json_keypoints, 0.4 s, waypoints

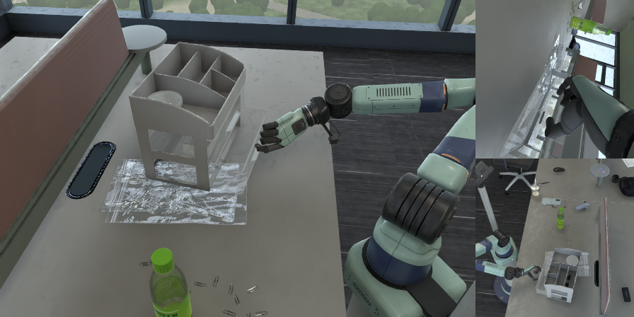R 443 157 68, 68 58 -44, -65 76 0, 35, tips 15 12 112, 15 81 113, 7 43 74, -10 41 66, -22 39 60. Camera -328 595 776, 68 -32 -66, -43 -90 0
{"arm": {"points": [360.4, 87.0, 121.0, 460.4, 135.8, 68.2, 424.7, 177.7, 68.0], "thumb": [14.8, 12.0, 111.7], "index": [14.7, 81.1, 113.0], "middle": [6.6, 43.1, 74.3], "ring": [-10.4, 40.7, 65.6], "little": [-21.6, 39.1, 59.6]}}

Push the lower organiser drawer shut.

{"arm": {"points": [379.2, 108.1, 119.6, 479.3, 156.8, 66.9, 443.6, 198.7, 66.6], "index": [14.7, 81.3, 113.0], "middle": [6.6, 43.1, 74.4], "ring": [-10.5, 40.8, 65.4], "little": [-21.3, 39.0, 59.5]}}
